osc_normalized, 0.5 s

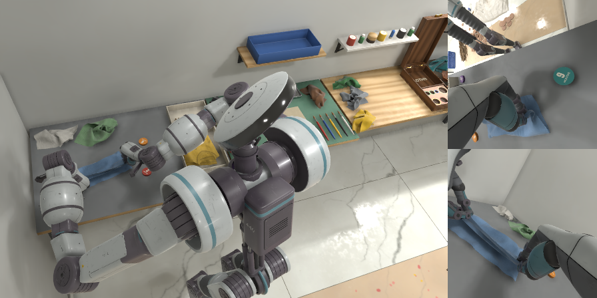R 645 134 46, 26 4 -96, 96 12 26, 0, tips 21 53 152, 31 65 156, 6 55 151. L 674 365 49, 67 -14 -73, 72 38 59, 0, tips 18 -50 153, 30 -61 154, 6 -58 153. Base. Camera -381 511 1531, 45 -42 -78, -58 -81 10

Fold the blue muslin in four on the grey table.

[-0.031, 0.014, -0.045, 0.000, 0.000, 0.000, 1.00, 0.000, 0.000, 0.000, 0.000, 0.000, 0.000, 0.000, 0.000, 0.000, -0.098, 0.014, -0.022, 0.082, 0.149, -0.249, 1.00, 0.000, 0.000, 0.000, 0.000, 0.000, 0.000, 0.000, 0.000, 0.000, 0.000, 0.000, 0.000]
